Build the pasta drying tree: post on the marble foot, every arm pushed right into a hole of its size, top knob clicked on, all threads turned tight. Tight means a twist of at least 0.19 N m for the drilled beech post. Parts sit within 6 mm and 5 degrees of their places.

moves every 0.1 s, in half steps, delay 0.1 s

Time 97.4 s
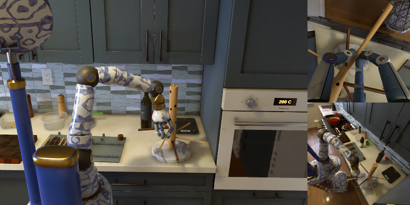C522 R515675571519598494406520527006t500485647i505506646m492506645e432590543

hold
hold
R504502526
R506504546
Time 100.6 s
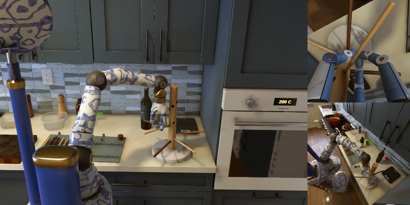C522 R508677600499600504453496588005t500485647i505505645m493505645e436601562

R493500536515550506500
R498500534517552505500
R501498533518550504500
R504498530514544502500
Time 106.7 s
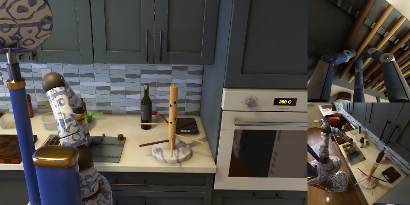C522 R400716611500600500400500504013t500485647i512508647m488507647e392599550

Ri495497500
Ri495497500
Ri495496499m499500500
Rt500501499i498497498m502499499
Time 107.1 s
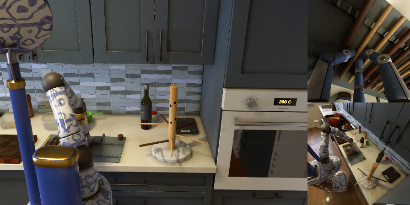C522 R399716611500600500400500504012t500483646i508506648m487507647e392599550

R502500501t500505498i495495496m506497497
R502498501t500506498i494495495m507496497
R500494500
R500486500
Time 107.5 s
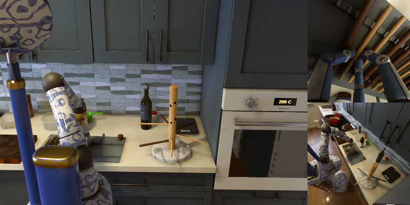C522 R400716611500600500400500504007t500484646i505505646m491506645e392599550

R500470500
R503456499
R509436493500502500500
R521424487501504498500e526470455
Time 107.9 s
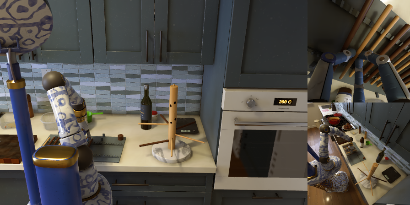C522 R400709611500600500400500504006t500484646i505505645m492505645e396595545

R548432471499508497500e538468449
R571446457497510497500e554468447
R589458445497510497500e567468446
R599466438498512495500
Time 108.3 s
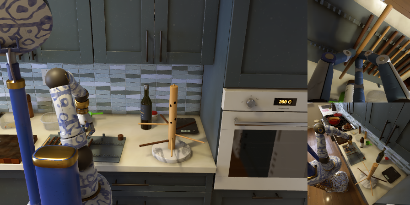C522 R414694602502600500401502511006t500484646i505505645m492505645e407588533

R601470437496512494500
R603470438496514494500
R604470441497514492500
R605472443497514492500
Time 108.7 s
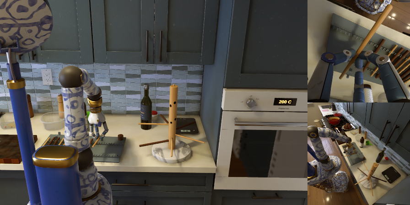C522 R436687589505600499402505521006t500484646i505505645m492505645e429584519

R608470447497514492500e576510439
R610470452497516492500e559512445
R612470457497516492500e539510456
R612470459495514491500e522508470
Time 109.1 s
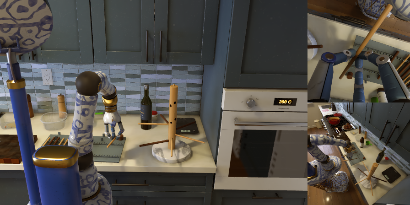C522 R456681580508600497405509530006t500484646i505505645m492505645e443587506

R614470464497512492500
R617470468497512492500
R617470472496510494500
R614472478498510495500e512500518
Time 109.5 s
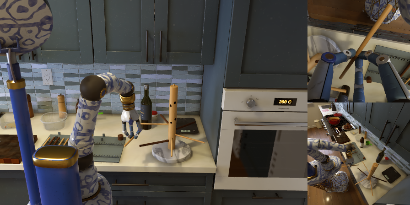C522 R481675573512599495409513538006t500484646i505505645m492505645e445587505

R614474484e536508513
R609480491500504496500e556518507
R586492509
R561504524
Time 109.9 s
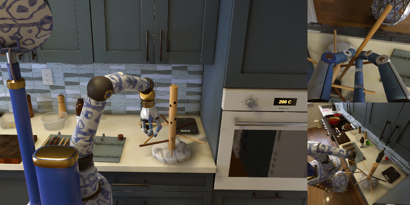C522 R504670570513599494410514542006t500484646i505505645m492505645e456591506

R534506521499500497500
R513502510499500497500
hold
hold
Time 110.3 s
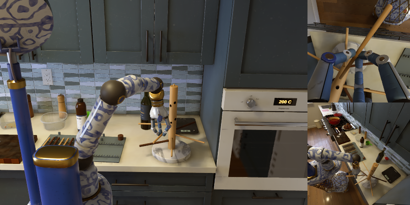C522 R510670573514599493411515542006t500484646i505505645m492505645e462594508

hold
R507494529
R512488553
R512492547
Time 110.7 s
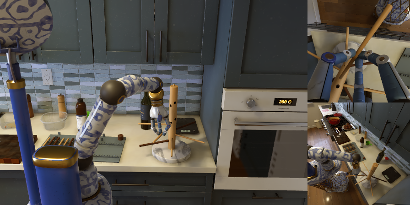C522 R511669577514599494411515542006t500484646i505505645m492505645e466596512

R507498523
R502500510
R503502508
R503504508
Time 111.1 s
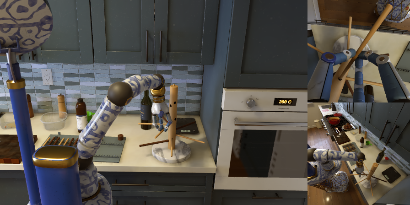C522 R512669582514599493411515542006t500484646i505505645m492505645e468597514

R501504507
R502504505
R502504505
R502504505
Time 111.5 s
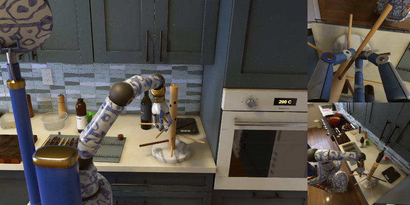C522 R513670584514599494411515542006t500484646i505505645m492505645e470598515

R501502507
hold
R501500503
hold
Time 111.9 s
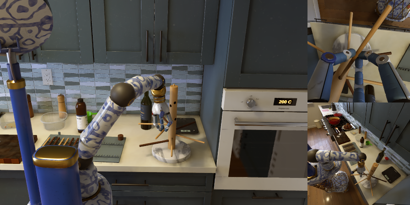C522 R513670585514599494411515542006t500484646i505505645m492505645e470599516

hold
R509500510503496497500t500506497i494494496m505497497
R515502522506494496500t500509496i491493494m508495495
R518502530i490492494
R514502532t500509496
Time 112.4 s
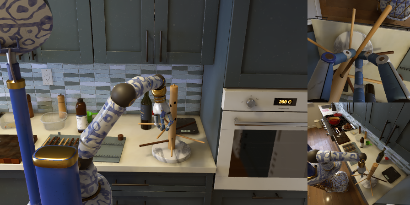C522 R516670589516599497410516540005t500485646i504504645m492505644e473600518

R502500525501512503500
R488500519504524506500m508495496
R481500518508534508500e495498515
R480500522509542510500e494498515
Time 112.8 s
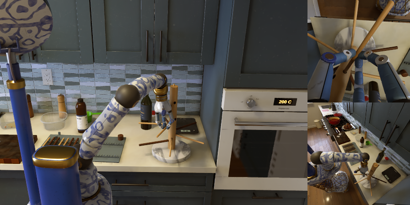C522 R514670593511599497417511554004t500484646i505504646m493504644e474602521

R478500525509544510500
R480502526509544510500
R483502525509544508500
R484502526512546507500
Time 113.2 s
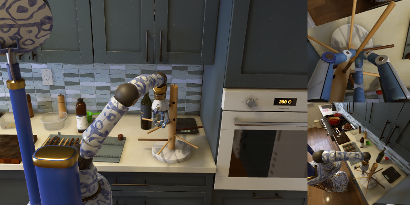C522 R510670597504600500435503576004t500484646i505504646m493504644e473602524

R485502529512546507500
R489502530512544507500
R494502530513544506500
R495502531514544504500
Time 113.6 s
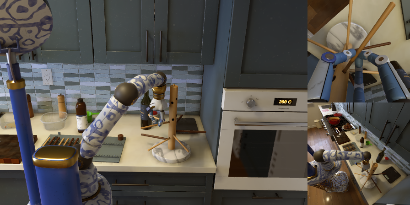C522 R507670603501600508463493593004t500485646i505505646m493504645e473601525

R497502531514544504500e486490507
R502502531514544502500
R503502528513540501500
R504502521511532500500
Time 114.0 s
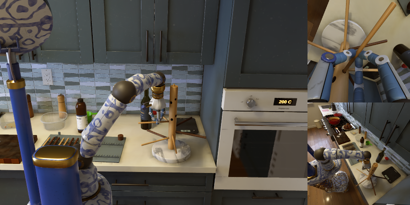C522 R506670610503598517494483598004t500485646i505505646m493504645e470600527

R506502511506518501500t500506497i495495495m504498497
R503502503503508499500t500501499i504500499m497501500
Rt500497501i510504501m492504502
Ri511504501m492504502
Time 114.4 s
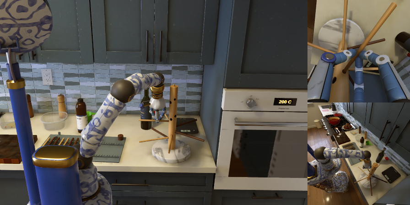C522 R507670613505598520506479598009t500484646i508506645m491506645e469599527

Rt500497501i511503501m493503502
R500498500i506502501m496502501
R497486497t500497500m497502500
R492474494i501501500
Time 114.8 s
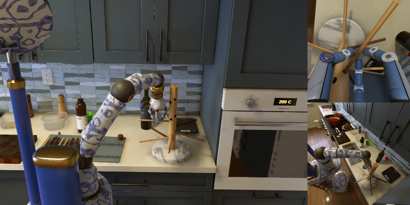C522 R507670612505598521506479598022t500481647i517509647m484509647e469599527

R476464494500498504500
R459462493501498507500
R454468495500498504500
R458478497
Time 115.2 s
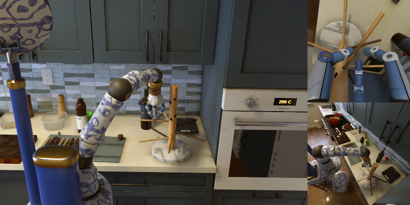C522 R501663611502598521506479598025t500479647i518510646m483510646e464596524

R474488500
hold
hold
hold
